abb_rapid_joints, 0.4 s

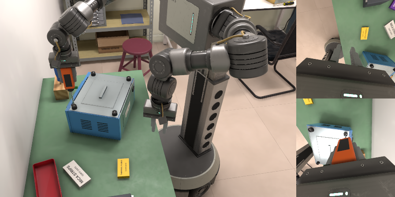R joints 107 -15 -138 38 -66 51 80, 663 -43 318, 1 0 -100, 92 -38 0, 42. L joints 118 47 -126 115 -69 11 21, 468 351 274, 0 0 -100, 73 -69 0, 30. Torso joints 837. Base. Camera 879 905 1040, -40 -63 -67, -85 53 2
T_ROB_R: MoveAbsJ [107.2,-15.4,-138.5,37.8,-66.3,51.2,79.7], vmax, fine, tool0;
T_ROB_R: g_MoveTo 41.9;
T_ROB_L: MoveAbsJ [118.0,46.7,-126.4,115.3,-68.6,10.8,21.3], vmax, fine, tool0;
T_ROB_L: g_MoveTo 29.6;
Set_torso [837.1];
Set_base [0.0,0.0,0.0];

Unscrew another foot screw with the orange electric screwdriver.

T_ROB_R: MoveAbsJ [106.5,-15.9,-139.9,36.7,-65.6,52.4,79.6], vmax, fine, tool0;
T_ROB_R: g_MoveTo 31.9;
T_ROB_L: MoveAbsJ [117.8,46.5,-126.4,114.7,-68.6,11.1,21.0], vmax, fine, tool0;
